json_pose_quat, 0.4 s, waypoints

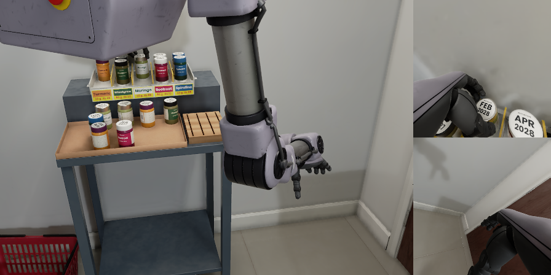R 514 -245 741, 18 -21 -96, 98 -6 20, 96, tips 15 -12 123, 26 105 124, 5 106 125, -16 106 122, -40 102 103. L 684 502 999, 38 -4 -92, -10 -99 0, 56, tips 15 -11 125, 24 -82 125, 5 -82 125, -12 -42 59, -27 -39 53. Base. Camera -425 -476 1365, 76 46 -45, 51 -86 -2
{"right": {"position": [0.514, -0.245, 0.741], "rotation": [0.139, 0.727, 0.672, -0.003], "gripper": 0.096, "thumb": [0.015, -0.012, 0.123], "index": [0.026, 0.105, 0.124], "middle": [0.005, 0.106, 0.125], "ring": [-0.016, 0.106, 0.122], "little": [-0.040, 0.102, 0.103]}, "left": {"position": [0.684, 0.502, 0.999], "rotation": [0.011, 0.979, -0.050, 0.197], "gripper": 0.056, "thumb": [0.015, -0.011, 0.125], "index": [0.024, -0.082, 0.125], "middle": [0.005, -0.082, 0.125], "ring": [-0.012, -0.042, 0.059], "little": [-0.027, -0.039, 0.053]}, "base": [0.000, 0.000, 0.000]}

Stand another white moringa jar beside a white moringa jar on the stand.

{"right": {"position": [0.513, -0.245, 0.741]}, "left": {"position": [0.638, 0.475, 1.027], "rotation": [-0.012, 0.983, 0.030, 0.182], "gripper": 0.057, "index": [0.024, -0.083, 0.125], "middle": [0.005, -0.083, 0.125], "ring": [-0.012, -0.040, 0.066], "little": [-0.027, -0.038, 0.058]}}
